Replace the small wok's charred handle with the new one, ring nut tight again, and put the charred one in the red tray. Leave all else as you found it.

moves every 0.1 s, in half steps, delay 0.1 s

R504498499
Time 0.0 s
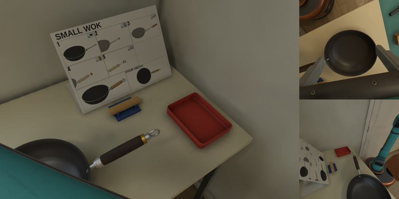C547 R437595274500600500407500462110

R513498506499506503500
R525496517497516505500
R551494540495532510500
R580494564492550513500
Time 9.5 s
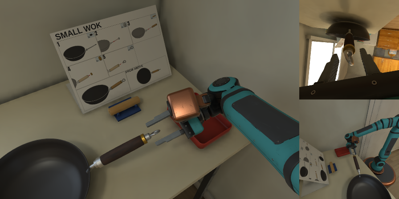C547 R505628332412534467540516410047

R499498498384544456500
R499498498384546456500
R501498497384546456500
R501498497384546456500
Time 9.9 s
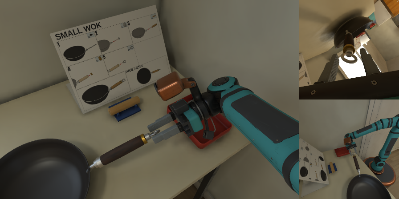C547 R505628332412534467510444417047

R501498497384546456500
R499498498384546456500
R499496498384544456500
R499496498384544456500
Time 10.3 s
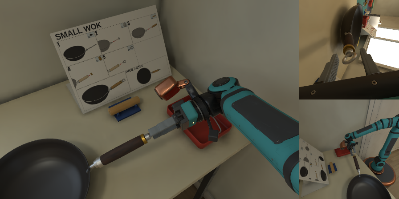C547 R505628331412534467469406485047

R499498498384544456500
R499498498384546456500
R499498498384546456500
R499498498384544456500
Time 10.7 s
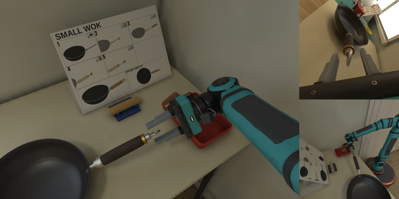C547 R505628332412534467453426549047

R501498497384544456500
R501498497384544456500
R501498497384544456500
R499498498384544456500
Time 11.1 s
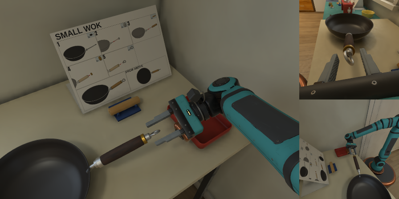C547 R505628331412534467462491592047

R499498498384544456500
R499498498384544456500
R499498498384544456500
R499498498382544457500
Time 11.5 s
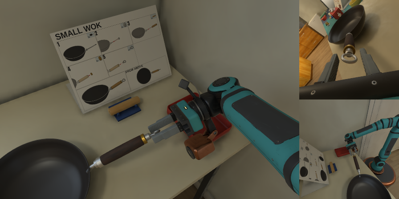C547 R505628331412534467494561579047

R500498500382546457500
R499498498384546456500
R499498498392542460500
R499498498424528473500
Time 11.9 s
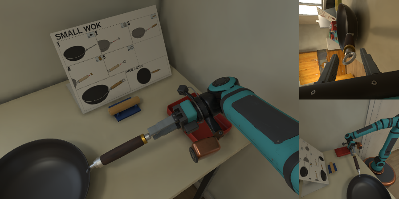C547 R505628332412535467530594517047

hold
R501498497488504496500
hold
hold
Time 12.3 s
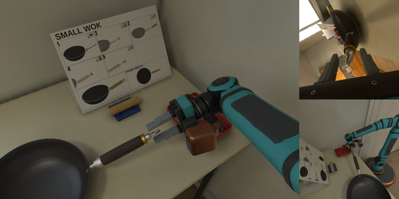C547 R505628332412534467539591490047

hold
R499498498501500502460
R499498498501500502460
R499498498500500500466
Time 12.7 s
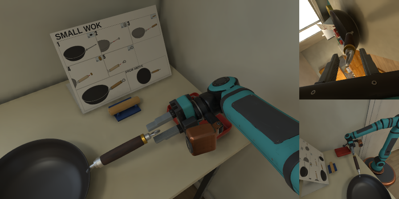C547 R505628331412534467539592490024

hold
hold
hold
R499498498508498504500
